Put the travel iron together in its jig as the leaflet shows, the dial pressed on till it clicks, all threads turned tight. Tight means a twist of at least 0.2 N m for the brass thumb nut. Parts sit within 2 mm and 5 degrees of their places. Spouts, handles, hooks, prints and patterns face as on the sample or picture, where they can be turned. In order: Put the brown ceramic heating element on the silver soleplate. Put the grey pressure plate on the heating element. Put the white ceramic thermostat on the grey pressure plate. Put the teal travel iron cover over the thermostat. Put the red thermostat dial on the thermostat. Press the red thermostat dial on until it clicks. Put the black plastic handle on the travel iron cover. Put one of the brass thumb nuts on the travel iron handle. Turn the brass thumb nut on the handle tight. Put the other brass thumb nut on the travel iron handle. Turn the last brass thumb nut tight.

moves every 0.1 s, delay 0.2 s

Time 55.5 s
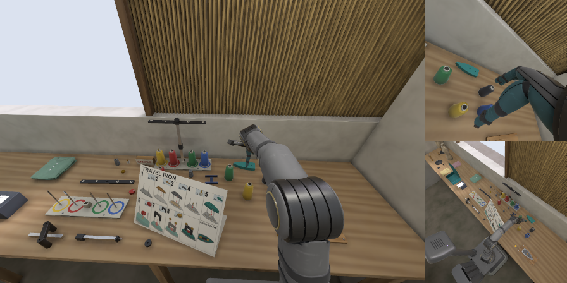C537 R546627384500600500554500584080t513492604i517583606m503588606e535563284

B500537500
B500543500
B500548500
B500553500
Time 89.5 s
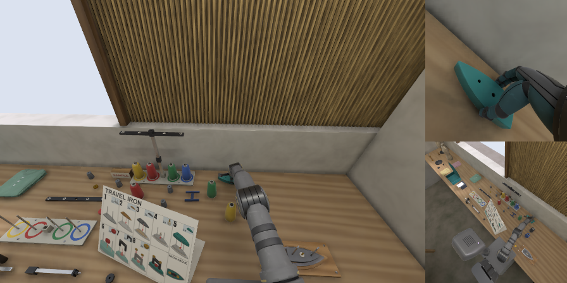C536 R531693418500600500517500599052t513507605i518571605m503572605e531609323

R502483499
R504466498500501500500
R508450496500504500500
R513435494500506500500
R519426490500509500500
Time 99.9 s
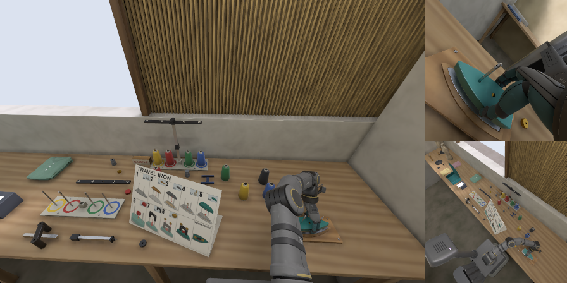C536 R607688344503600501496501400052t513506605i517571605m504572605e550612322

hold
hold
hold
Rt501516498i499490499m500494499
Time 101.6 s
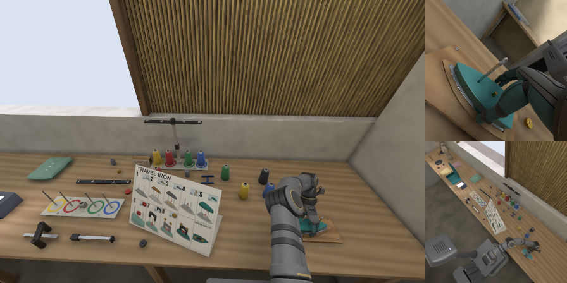C536 R607690344504600501496501400072t513496605i517582605m504582605e550613322

R497436503500498500500
R493426509500493500500
R482425520499485501500
R470431533499475501500
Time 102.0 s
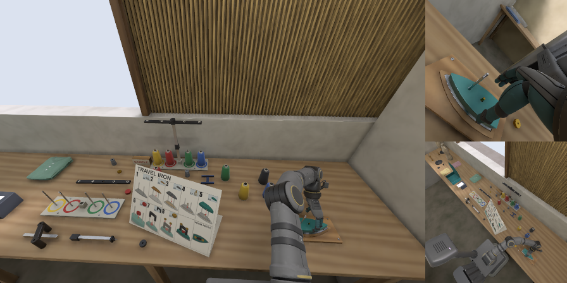C536 R607677344504600501496501400072t513497605i517582605m504582605e548606321

R459439543499467502500e467478494
R452443548499463502500
R448445548499462501500
R445445546499462501500
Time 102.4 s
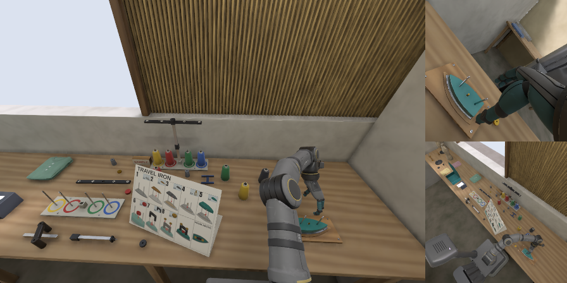C536 R599655353503600502518501402072t513497605i517582605m504582605e540595319

R447448541499465501500
R452455535499469501500
R462465527499476501500
R472474520499482501500
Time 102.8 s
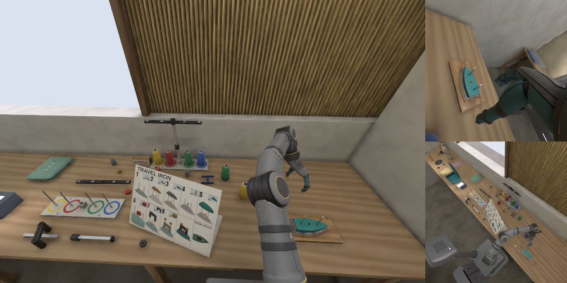C536 R583638367501600501555501416072t513497605i517582605m504582605e531591317

R482483512499489500500
R490492506
R496497502500497500500
R499500501
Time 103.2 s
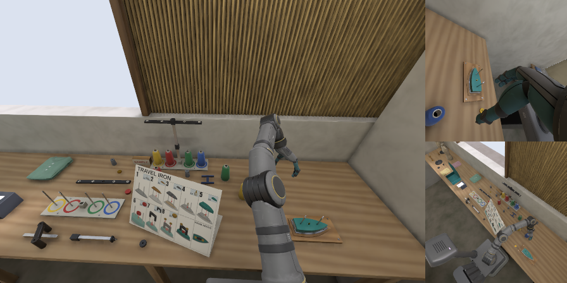C536 R573628374500600500572500431072t513497605i517582605m504582605e529590316

hold
hold
hold
B500503500
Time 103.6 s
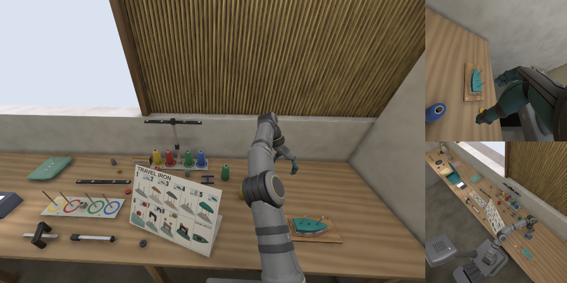C536 R572627375500600500574500433072t513497605i517582605m504582605e528589316

B500508500
B500515500
B500521500
B500528500
B500534500
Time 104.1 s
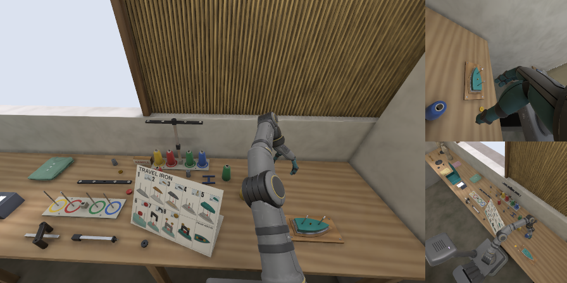C536 R574624374500600500574500433072t513497605i517582605m504582605e531587315

B500539500
B500544500
B500550500
B500555499
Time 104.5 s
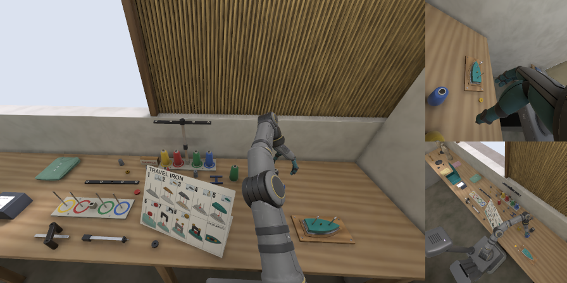C536 R575625375500600500574500433072t513497605i517582605m504582605e532587316

B500560499
B500563500
B500567500
B500570500
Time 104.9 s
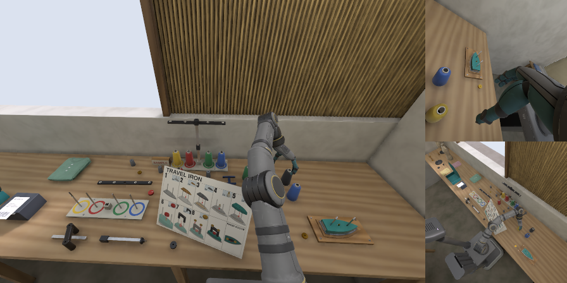C536 R572621375500600500574500433072t513497605i517582605m504582605e529584316

B500574500
B500576500
B500578499
B500579499
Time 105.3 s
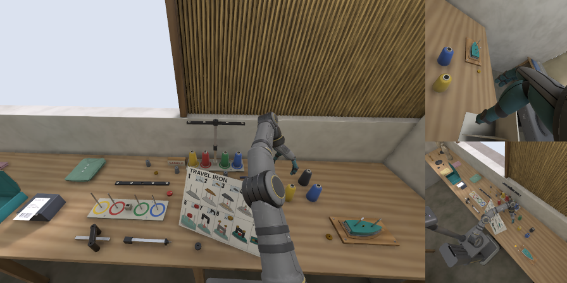C536 R573623374500600500574500433072t513497605i517582605m504582605e529586314

B500580500
B500580500
B500579500
B500579500
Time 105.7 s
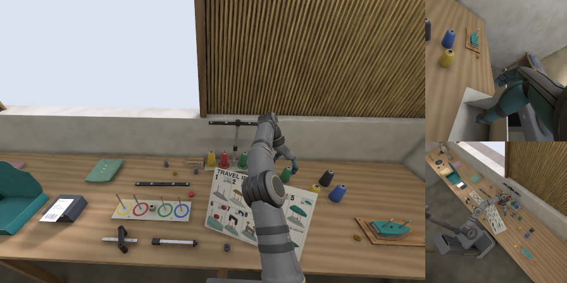C536 R573619375500600500574500433072t513497605i517582605m504582605e529581316

B500578500
B500576499
B500573499
B499571500
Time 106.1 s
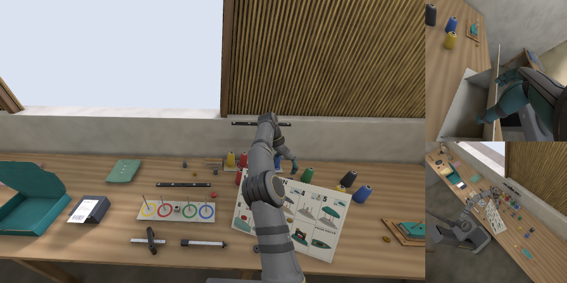C536 R570624374500600500574500432072t513497605i517582605m504582605e527587315

B499568500
B500564500
B500559500
B500555500
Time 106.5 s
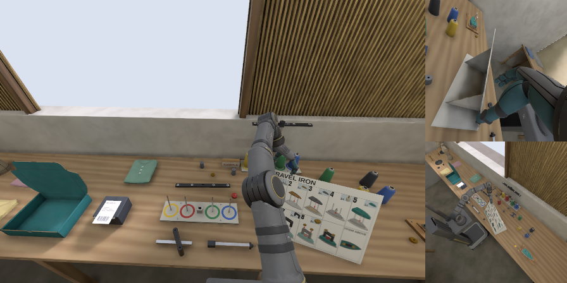C536 R572625372500600500574500433072t513497605i517582605m504582605e529588313

B500550500
R501501499 B500545500
B500540500
B500534499
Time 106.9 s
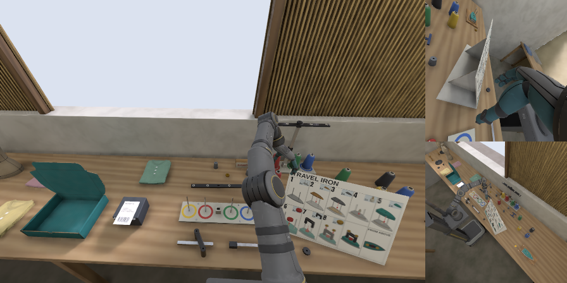C537 R576628371500600500573500432072t513497605i517582605m504582605e532590312

B500528499
B500522500
B500516500
B500509500
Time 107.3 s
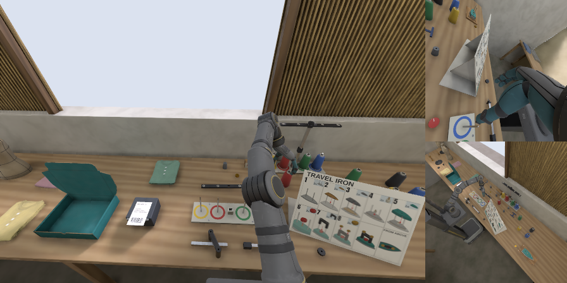C536 R575625373500600500574500432072t513497605i517582605m504582605e532587314

B503503500
B513500500
B527500500
B535500500
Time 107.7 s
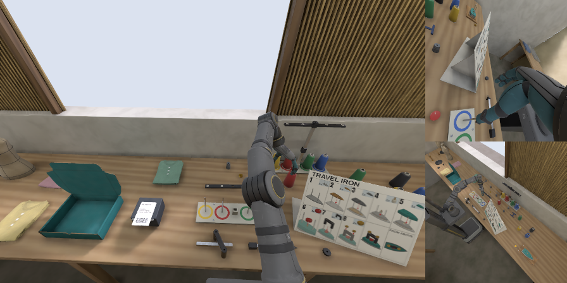C536 R577619370500600500574500433072t513497605i517582605m504582605e534582312

B530500500
hold
hold
hold
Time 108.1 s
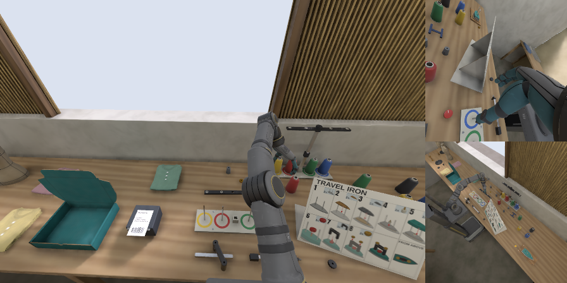C537 R574626368500600500573500432072t513497605i517582605m504582605e530588309

hold
hold
hold
hold
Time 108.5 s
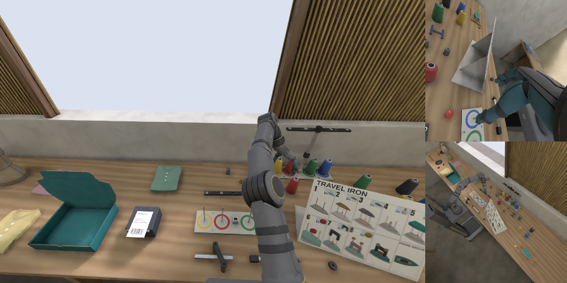C537 R574625367500600500573500432072t513497605i517582605m504582605e530588308

R500512499t500503500i500497500m500497500
R500524500t500509500i500491500m500491500
R500540500t500511500i500488500m500488500
R500553500t500508500i500494500m500493500
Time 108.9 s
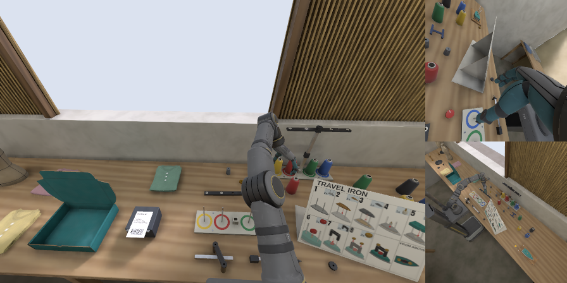C537 R574627367500600500573500432069t513498605i517580605m504580605e530588308

R500564500t500507500i500496500
R499573500t499500500m500498500
R500578500t500501500m500499500
R500580500t501512499i500491499m500495499
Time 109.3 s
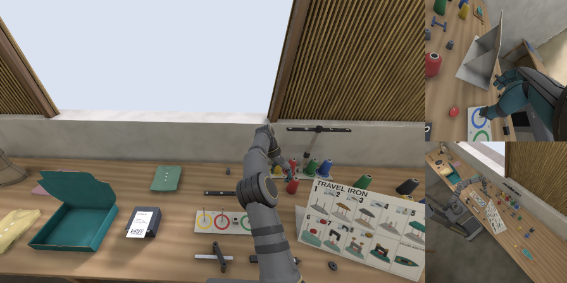C537 R573642367500600500573500432050t513508605i517571605m504572605e526590309

R500581500t500501500i500498500m500498500
R500579500t500505500i500496500m500497500
R500571500t499496500i500503500m500501500
R500560500
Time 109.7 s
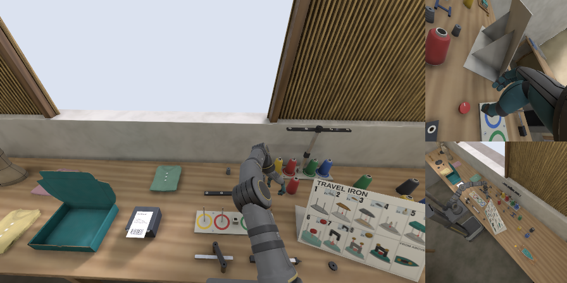C537 R573666367500600500573500432041t513513605i517566605m504568605e525599312

R500545500t500497500m500501500
R500533500
R500520500
hold
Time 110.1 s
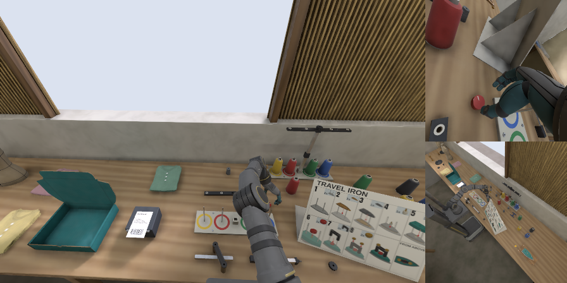C537 R573684367500600500573500432045t512510605i517568605m504569605e526609314

hold
hold
hold
hold
